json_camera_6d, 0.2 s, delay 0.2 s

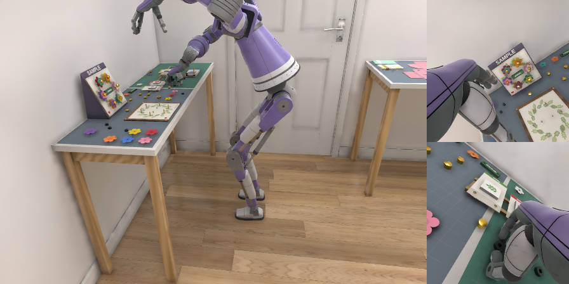R -233 -333 1784, 0 88 48, -99 -7 14, 13, tips 18 28 106, 17 67 108, 7 43 74, -10 40 66. L -256 -459 1214, 5 88 48, 99 3 -17, 96, tips 15 12 123, 21 -106 124, 4 -106 125, -13 -107 122. Base. Camera 1346, -5 -88 -48
{"right": {"position": [-0.233, -0.333, 1.784], "rotation": [-0.158, 0.477, -0.865, -0.987, -0.075, 0.139], "gripper": 0.013, "thumb": [0.018, 0.028, 0.106], "index": [0.017, 0.067, 0.108], "middle": [0.007, 0.043, 0.074], "ring": [-0.010, 0.040, 0.066]}, "left": {"position": [-0.256, -0.459, 1.214], "rotation": [0.162, -0.479, 0.863, 0.985, 0.035, -0.166], "gripper": 0.096, "thumb": [0.015, 0.012, 0.123], "index": [0.021, -0.106, 0.124], "middle": [0.004, -0.106, 0.125], "ring": [-0.013, -0.107, 0.122]}, "base": [0.000, 0.000, 0.000]}

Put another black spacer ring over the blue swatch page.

{"right": {"position": [-0.233, -0.332, 1.786], "rotation": [-0.159, 0.477, -0.864, -0.987, -0.076, 0.140], "gripper": 0.005, "thumb": [0.018, 0.032, 0.106], "index": [0.018, 0.060, 0.108], "middle": [0.007, 0.043, 0.075], "ring": [-0.010, 0.040, 0.065]}, "left": {"position": [-0.256, -0.459, 1.215], "rotation": [0.162, -0.479, 0.863, 0.985, 0.035, -0.166], "gripper": 0.096, "thumb": [0.015, 0.012, 0.123], "index": [0.021, -0.106, 0.124], "middle": [0.004, -0.106, 0.125], "ring": [-0.013, -0.107, 0.122]}, "base": [0.000, 0.000, 0.000]}
